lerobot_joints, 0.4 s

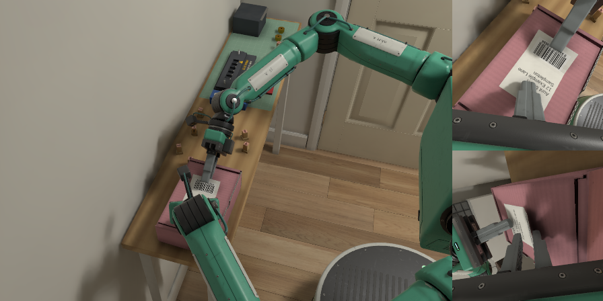R joints 93 25 -103 83 -41 35 33, 658 71 94, 3 82 -57, -2 -57 -82, 16. L joints 67 47 -62 98 -89 65 -24, 662 161 88, 26 -60 -76, -92 -39 -1, 0. Torso joints 496. Base. Camera 412 738 975, 19 -65 -74, -96 -28 0
{"right_j1.pos": 92.7, "right_j2.pos": 24.6, "right_j3.pos": -103.2, "right_j4.pos": 83.5, "right_j5.pos": -41.1, "right_j6.pos": 35.5, "right_j7.pos": 32.9, "right_grip.pos": 14, "left_j1.pos": 67.3, "left_j2.pos": 46.8, "left_j3.pos": -62.2, "left_j4.pos": 97.8, "left_j5.pos": -89.1, "left_j6.pos": 64.5, "left_j7.pos": -23.6, "left_grip.pos": 0, "t1.pos": 495.5, "forward.pos": 0.0, "left.pos": 0.0, "turn_left.pos": 0.0}

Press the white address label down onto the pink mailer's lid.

{"right_j1.pos": 96.2, "right_j2.pos": 29.3, "right_j3.pos": -102.4, "right_j4.pos": 86.4, "right_j5.pos": -40.2, "right_j6.pos": 39.1, "right_j7.pos": 33.9, "right_grip.pos": 15, "left_j1.pos": 68.1, "left_j2.pos": 46.3, "left_j3.pos": -62.3, "left_j4.pos": 98.0, "left_j5.pos": -89.6, "left_j6.pos": 65.4, "left_j7.pos": -22.3, "left_grip.pos": 0, "t1.pos": 495.3, "forward.pos": 0.1, "left.pos": 0.0, "turn_left.pos": 0.0}
